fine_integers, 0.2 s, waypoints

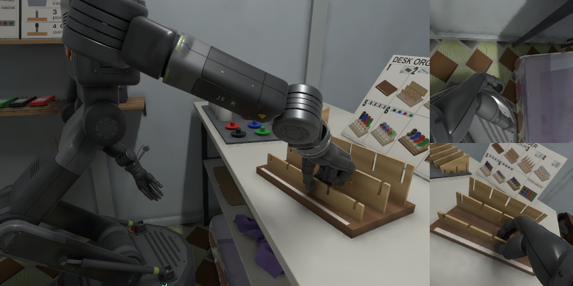R 272 -627 800, 9 25 -96, 99 -11 6, 4, tips 15 37 124, 24 56 125, 6 56 125, -10 43 56, -22 42 51. L 218 192 410, 46 -74 -48, -18 -61 77, 96, tips 15 12 123, 21 -106 124, 4 -106 125, -13 -107 122, -28 -104 102. Base. Camera -178 -988 1091, 48 81 -34, 86 -51 -1
27162,-62667,79962,-22190,-20133,-3547,383,1550,3726,12442,2393,5594,12497,574,5625,12506,-986,4284,5552,-2176,4168,5101,21836,19223,40986,21392,591,6336,9600,1506,1201,12308,2110,-10569,12422,398,-10623,12529,-1253,-10689,12155,-2813,-10438,10221,0,0,0

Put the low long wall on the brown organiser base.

27165,-62636,79961,-22190,-20137,-3548,857,1549,3377,12444,2393,5893,12499,574,5973,12508,-1009,4228,5601,-2137,4167,5106,21821,19219,41004,21386,596,6331,9600,1502,1194,12310,2112,-10562,12425,395,-10616,12531,-1257,-10692,12153,-2817,-10435,10224,-3,5,0
